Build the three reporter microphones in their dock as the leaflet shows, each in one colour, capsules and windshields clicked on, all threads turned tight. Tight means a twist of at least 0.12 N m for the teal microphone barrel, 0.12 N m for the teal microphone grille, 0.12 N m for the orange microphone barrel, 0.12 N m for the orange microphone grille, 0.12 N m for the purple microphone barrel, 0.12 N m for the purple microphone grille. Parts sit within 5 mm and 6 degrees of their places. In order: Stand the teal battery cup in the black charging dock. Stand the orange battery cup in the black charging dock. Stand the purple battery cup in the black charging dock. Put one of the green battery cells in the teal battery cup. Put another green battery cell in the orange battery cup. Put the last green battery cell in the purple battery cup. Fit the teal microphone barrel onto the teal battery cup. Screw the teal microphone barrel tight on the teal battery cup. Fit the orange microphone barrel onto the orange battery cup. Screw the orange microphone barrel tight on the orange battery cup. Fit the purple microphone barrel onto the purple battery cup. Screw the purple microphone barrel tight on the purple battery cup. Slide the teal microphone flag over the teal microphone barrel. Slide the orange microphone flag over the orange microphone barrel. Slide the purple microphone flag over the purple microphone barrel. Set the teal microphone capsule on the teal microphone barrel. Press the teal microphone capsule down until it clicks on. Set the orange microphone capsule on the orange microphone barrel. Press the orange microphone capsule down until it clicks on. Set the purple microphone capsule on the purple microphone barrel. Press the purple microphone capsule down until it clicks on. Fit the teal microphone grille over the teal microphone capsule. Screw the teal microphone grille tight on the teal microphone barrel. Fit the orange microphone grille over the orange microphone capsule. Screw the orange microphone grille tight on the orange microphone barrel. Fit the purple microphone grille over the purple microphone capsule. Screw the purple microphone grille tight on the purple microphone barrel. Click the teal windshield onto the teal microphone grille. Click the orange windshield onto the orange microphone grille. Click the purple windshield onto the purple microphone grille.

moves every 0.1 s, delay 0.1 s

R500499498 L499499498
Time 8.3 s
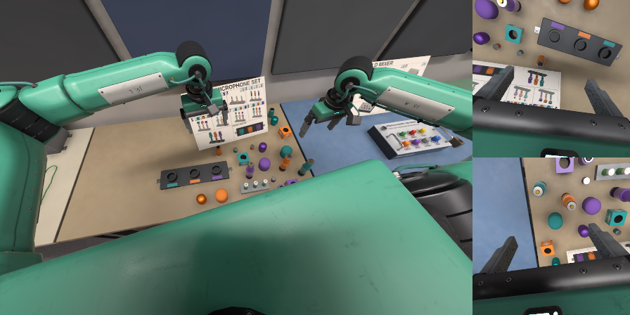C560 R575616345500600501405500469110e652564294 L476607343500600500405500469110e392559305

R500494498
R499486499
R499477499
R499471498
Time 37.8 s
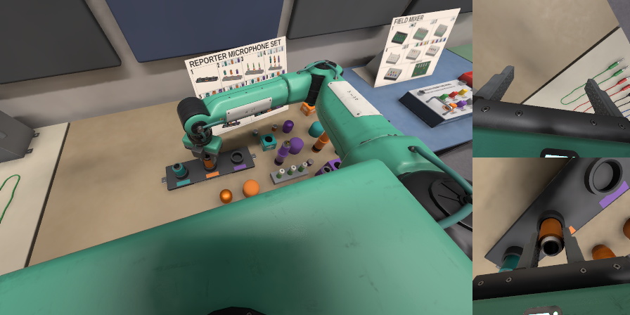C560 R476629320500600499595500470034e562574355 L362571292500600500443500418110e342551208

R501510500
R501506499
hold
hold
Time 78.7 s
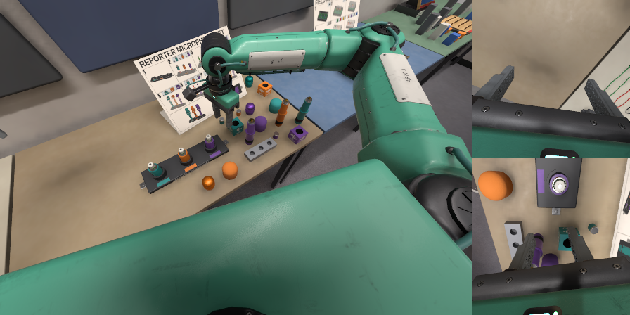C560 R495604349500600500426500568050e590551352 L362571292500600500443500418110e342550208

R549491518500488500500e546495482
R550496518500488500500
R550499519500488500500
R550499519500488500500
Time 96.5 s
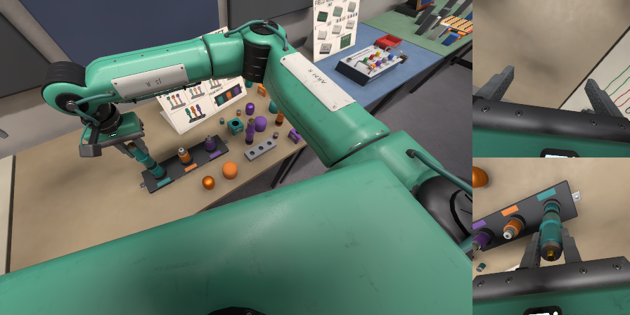C560 R429602311501600499402500483029e515548346 L362571292500600500443500418110e342550209

R502506500502554501500
R502506500502554501500
R501506500502554500500
R501506501502555500500
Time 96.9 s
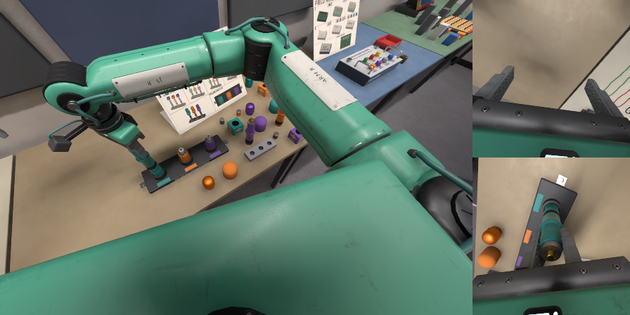C560 R429602311500600499426501567029e515547346 L362571292500600500443500418110e342550209

R501506501502555500500
R501505501502554500500
R501505500502554500500
R502505500502554500500
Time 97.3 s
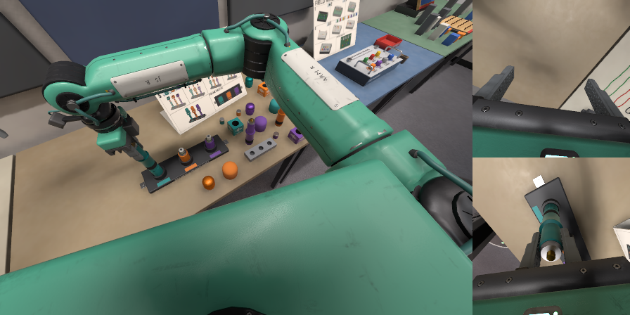C560 R429602311500600499488501599029e515545346 L362571292500600500443500418110e342550209

R502505501502554500500
R501505501502555500500
R501505501502555500500
R501505501502554500500
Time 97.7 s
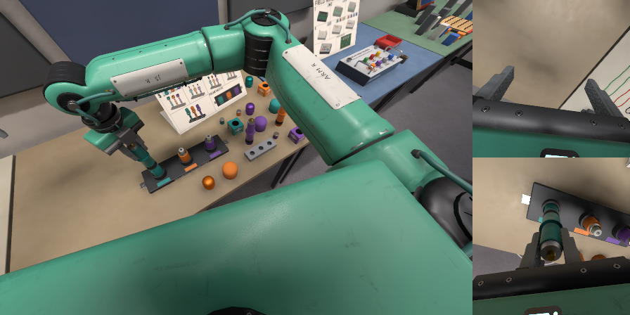C560 R429603311500600499572501570029e516543346 L362571292500600500443500418110e342550209

R501505501502554500500
R502505501502554500500
R502505501502554500500
R501505501502555499500
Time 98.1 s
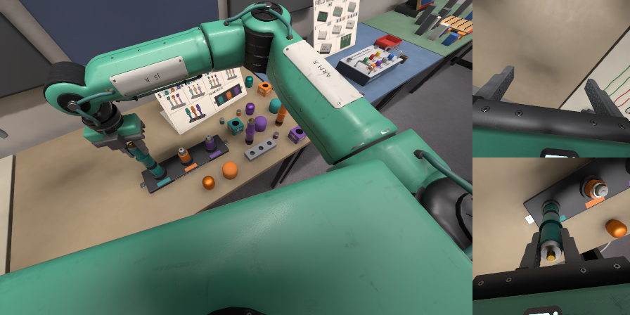C560 R429603311499600499600501506029e516541345 L362571292500600500443500418110e342550209

R501505502502555499500
R502505502502552500500
R502505501502539500500
R502505501502525499510
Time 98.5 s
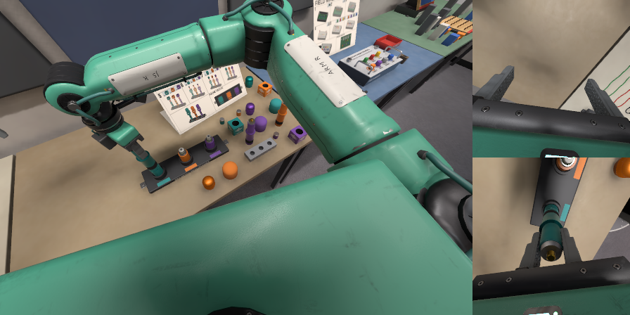C560 R429603311500600499577500436029e516538345 L362571292500600500443500418110e342550209

R502505501501513499500
R501503501
hold
R502498499501496500500
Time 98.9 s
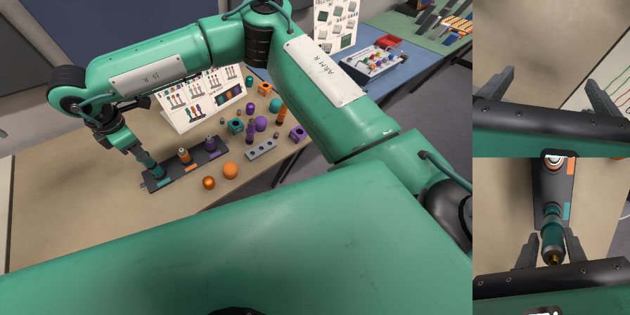C560 R429604311501600500572499430039e516538344 L363571292500600499443500418110e343550208

R502499499501478500500
R501499499500460500500
R501499499499452499500
R501499499499450499500
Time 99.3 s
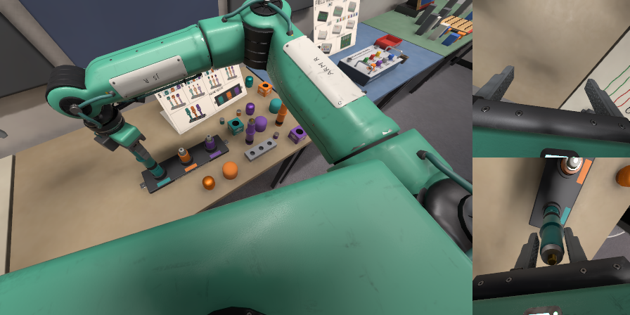C560 R429604311501600500596499474039e516540344 L363571292500600500443500418110e343550208

R501499499499449500500
R501498499500449500500
R502498499500449500500
R501499499499449499500
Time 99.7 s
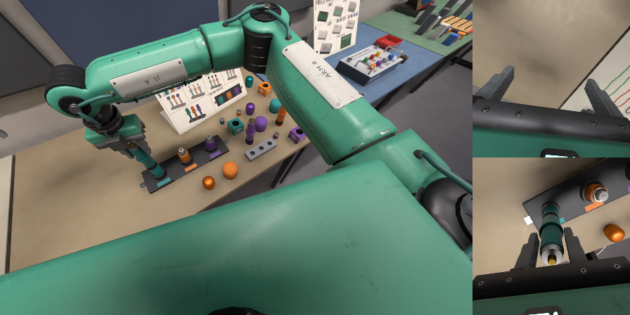C560 R429603311500600500587500549039e516542345 L363571292500600500443500418110e343550208

R501499500499450499500
R501499499500450500500
R502499499500449500500
R502499499499449499500
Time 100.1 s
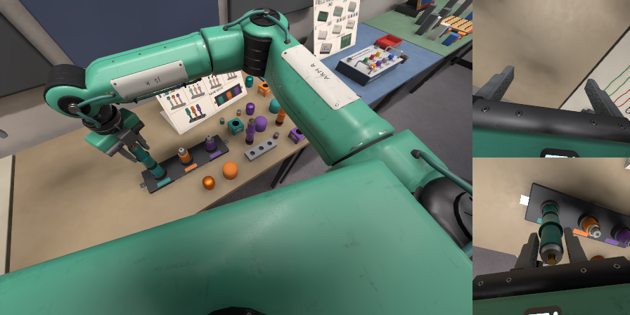C560 R429603311501600501519499598039e516544345 L363571292500600500443500418110e343550208

R501499500499450499500
R501498499499450500500
R501498499499449500500
R501499499500449500500
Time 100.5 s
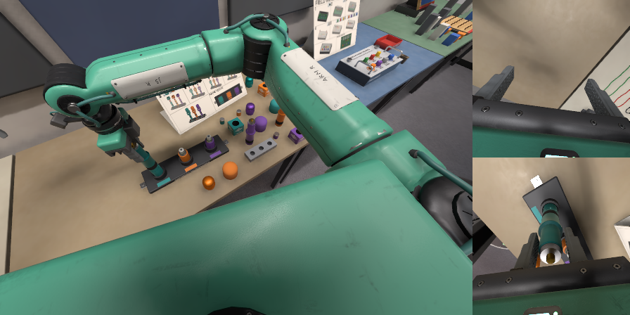C560 R429603311500600500446500584039e516546345 L363571292500600500443500418110e343550208

R501499499500450500500
R502499499499450499500
R502499500499449499500
R501498500500449500500
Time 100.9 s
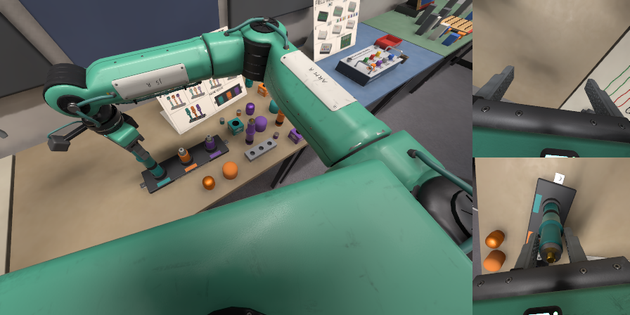C560 R429603311501600500405501532039e516548346 L363571292500600500443500418110e343550208

R501498499500450500500
R501499499499450499500
R501499499499449499500
R501499499499451499500
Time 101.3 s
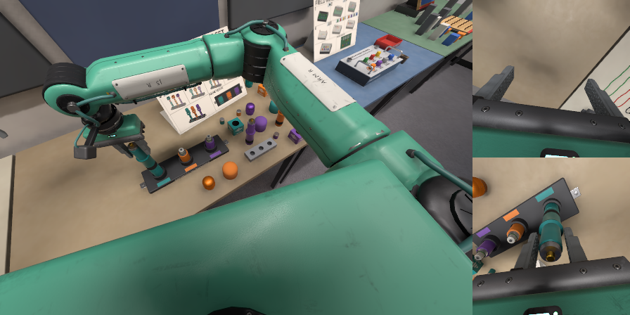C560 R429603311500600500414500449039e516549346 L363571292500600500443500418110e343550208

R502499499500463500500
R502499499500477500500
R501499500500489500500
R501499500
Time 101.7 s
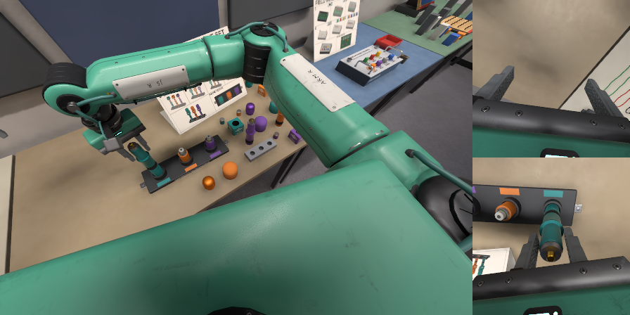C560 R429603311500600500434500425039e515549346 L363571292500600500443500418110e343550208

hold
R501499499500500500500
hold
R502499499500500500480
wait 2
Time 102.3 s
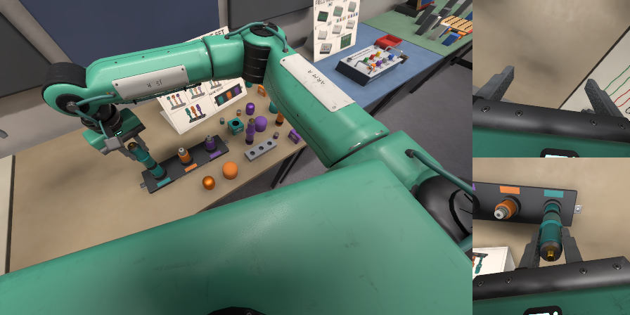C560 R429603311500600500434500425029e516549346 L363571292500600500443500418110e343550208

R501499500
R501500500501501500500
R501502500501508500500
R501505500501517500500
R501506500501533500500
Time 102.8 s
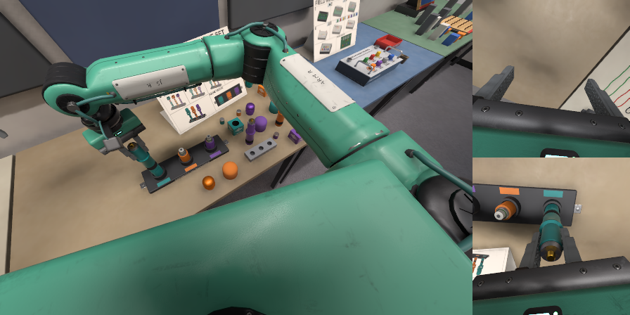C560 R429603311500600500425500434029e515549346 L363571292500600500443500418110e342550209

R501506500501547500500
R501506500502553500500
R502506500502554501500
R502506500502554501500
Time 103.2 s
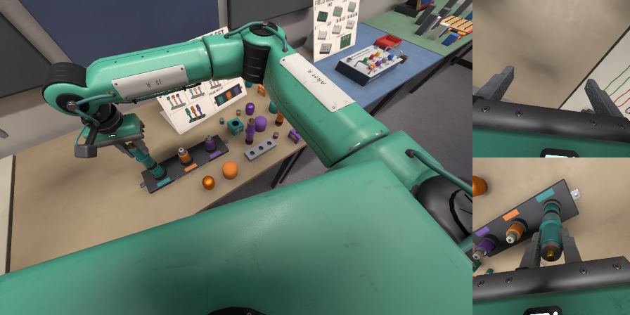C560 R429603311501600499400500493029e515548346 L362571292500600500443500418110e342550209

R501506500502554500500
R501505500502554500500
R501505500502554500500
R502505501502554500500
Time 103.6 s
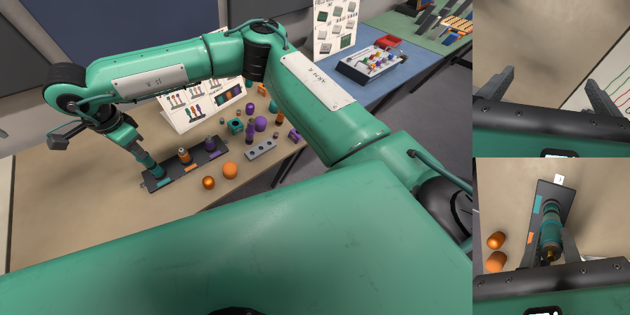C560 R429603311500600499433501574029e515547346 L362571292500600500443500418110e342550209

R502505501502555500500
R502505501502555500500
R502505501502554500500
R501505501502554500500
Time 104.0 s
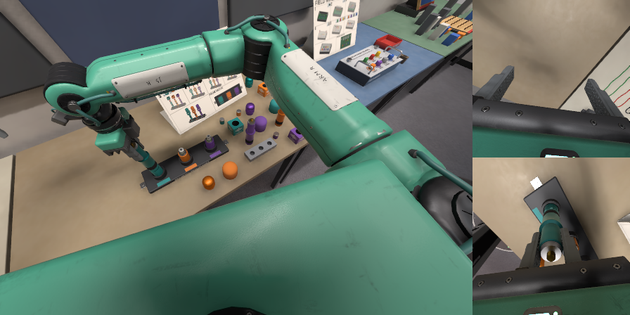C560 R429603311500600499508501600029e516546346 L362571292500600500443500418110e342550209

R501505501502554500500
R501505500502554500500
R502505501502555500500
R502505501502555500500
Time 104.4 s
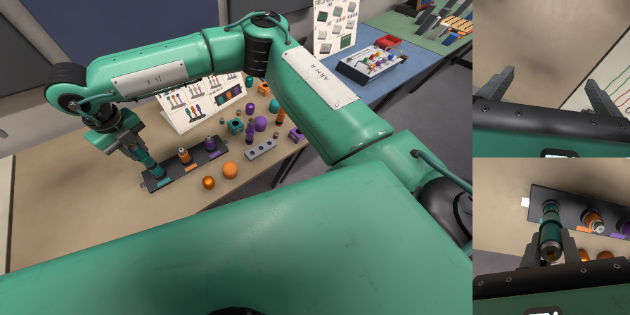C560 R429603311500600499571501570029e516544346 L362571292500600500443500418110e342550209

R501505501502554500500
R501505501502554499500
R501505501502555499500
R502505501502555500500
